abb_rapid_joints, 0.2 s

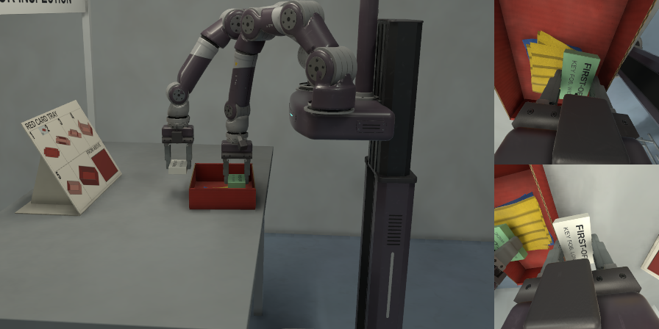R joints -16 42 43 61 0 34 -77, 492 -69 100, 0 0 -100, 100 5 0, 54. L joints -47 42 42 83 -1 12 -40, 311 -75 54, 0 0 -100, -100 -6 0, 54. Torso joints 790. Base. Camera 241 1696 580, 2 -97 -26, -100 -2 1
T_ROB_R: MoveAbsJ [-15.6,42.0,43.1,61.2,-0.1,33.7,-77.2], vmax, fine, tool0;
T_ROB_R: g_MoveTo 53.8;
T_ROB_L: MoveAbsJ [-46.6,41.9,42.0,83.3,-0.6,12.4,-39.5], vmax, fine, tool0;
T_ROB_L: g_MoveTo 53.8;
Set_torso [790.3];
Set_base [0.0,0.0,0.0];

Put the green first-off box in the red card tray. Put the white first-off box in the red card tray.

T_ROB_R: MoveAbsJ [-15.6,41.9,43.1,61.2,0.0,33.7,-76.8], vmax, fine, tool0;
T_ROB_R: g_MoveTo 51.7;
T_ROB_L: MoveAbsJ [-46.6,44.0,42.3,81.9,-0.6,11.3,-39.4], vmax, fine, tool0;
T_ROB_L: g_MoveTo 51.8;
